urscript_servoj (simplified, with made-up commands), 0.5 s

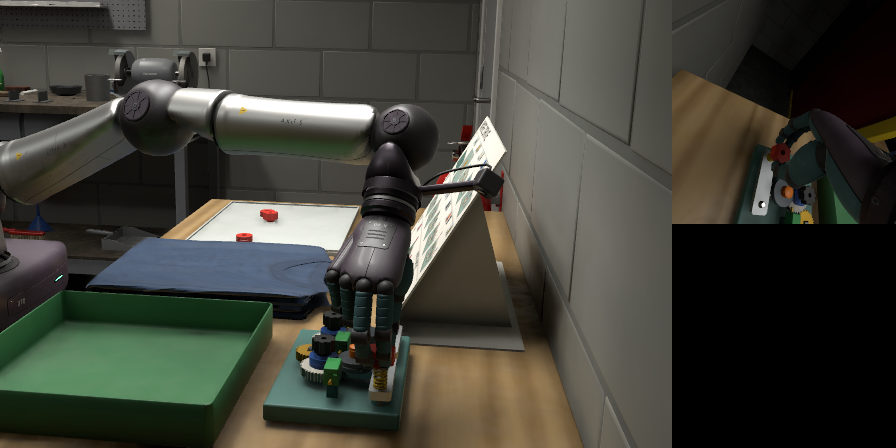R joints 10 68 -26 24 -12 86 85, 696 -297 85, 0 0 -100, -24 -97 0, 25, tips 15 27 124, 24 66 125, 6 67 125, -10 43 56, -22 42 51. Torso joints 565. Base. Camera 734 -1094 412, -11 97 -24, 99 11 2
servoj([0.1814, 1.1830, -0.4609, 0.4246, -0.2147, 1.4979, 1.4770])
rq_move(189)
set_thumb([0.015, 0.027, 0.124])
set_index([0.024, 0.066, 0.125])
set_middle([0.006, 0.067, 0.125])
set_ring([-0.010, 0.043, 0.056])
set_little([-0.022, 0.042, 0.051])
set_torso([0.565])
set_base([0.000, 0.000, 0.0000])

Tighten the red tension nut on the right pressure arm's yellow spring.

servoj([0.1763, 0.9151, -0.3330, 0.9219, -0.2829, 0.9294, 1.0257])
rq_move(160)
set_thumb([0.015, 0.022, 0.124])
set_index([0.024, 0.072, 0.125])
set_middle([0.006, 0.072, 0.126])
set_ring([-0.010, 0.043, 0.057])
set_little([-0.021, 0.041, 0.052])
set_torso([0.566])
set_base([0.000, 0.000, 0.0001])
